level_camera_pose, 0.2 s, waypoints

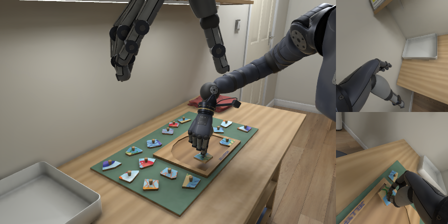R 126 474 787, 0 100 1, -39 1 -92, 1, tips 15 35 124, 16 58 126, 7 44 67, -10 41 60, -21 41 54. L 7 61 301, 0 100 0, 99 0 12, 96, tips 15 12 123, 21 -106 124, 4 -106 125, -13 -107 122, -28 -104 102. Base. Camera 543, 0 37 93, 100 1 0
R531618447500600501461501408001t500500500i500500500m500500500r500500500l500500500 L502515325500600500599500512096t500500500i500500500m500500500r500500500l500500500 B500500500

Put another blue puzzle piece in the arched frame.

R530621445500600500470500405001t502507498i501493498l500500499
